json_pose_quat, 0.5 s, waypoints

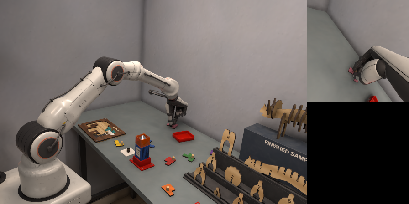R 870 63 32, 1 0 -100, 96 27 1, 2, tips 21 54 176, 34 77 178, 9 77 178, -14 57 90, -31 56 81. Base. Camera -255 -775 665, 70 62 -34, 67 -74 5
{"arm": {"position": [0.870, 0.063, 0.032], "rotation": [0.002, 0.603, 0.798, 0.003], "gripper": 0.002, "thumb": [0.021, 0.054, 0.176], "index": [0.034, 0.077, 0.178], "middle": [0.009, 0.077, 0.178], "ring": [-0.014, 0.057, 0.090], "little": [-0.031, 0.056, 0.081]}, "base": [0.000, 0.000, 0.000]}

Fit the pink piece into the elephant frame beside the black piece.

{"arm": {"position": [0.871, 0.063, 0.052], "gripper": 0.000, "thumb": [0.022, 0.057, 0.176], "index": [0.033, 0.074, 0.177], "middle": [0.009, 0.076, 0.177], "ring": [-0.014, 0.058, 0.088], "little": [-0.030, 0.057, 0.079]}}
